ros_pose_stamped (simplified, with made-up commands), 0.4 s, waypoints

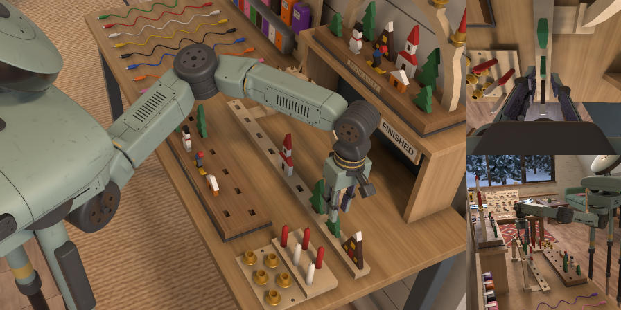R 646 -332 104, 0 1 -100, 93 -37 -1, 28. Base. Camera -88 -684 1004, 54 49 -69, 68 -73 1
pose: {position: {x: 0.6457, y: -0.3323, z: 0.1043}, orientation: {x: -0.829, y: -0.559, z: 0.000, w: 0.004}}
gripper: {position: 0.0282}
base: {forward: 0.0000, left: 0.0000, turn_left: 0.000}

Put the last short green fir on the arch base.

pose: {position: {x: 0.6462, y: -0.3317, z: 0.0966}, orientation: {x: -0.829, y: -0.559, z: -0.001, w: 0.001}}
base: {forward: -0.0001, left: 0.0000, turn_left: 0.000}
